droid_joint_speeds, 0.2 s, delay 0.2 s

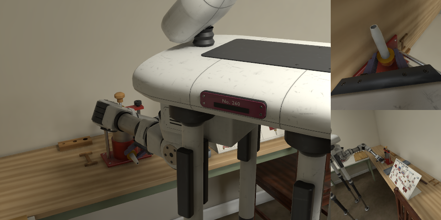R joints 5 93 119 95 129 90 112, 742 -319 53, 70 27 -66, 37 65 66, 45. Torso joints 668. Base. Camera -330 824 894, 56 -74 -38, -81 -59 -5

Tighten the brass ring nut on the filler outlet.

[0.23, -0.06, 0.21, -0.20, 0.04, 0.23, 0.12, 0.70, 0.001, 0.000, 0.000, 0.00]
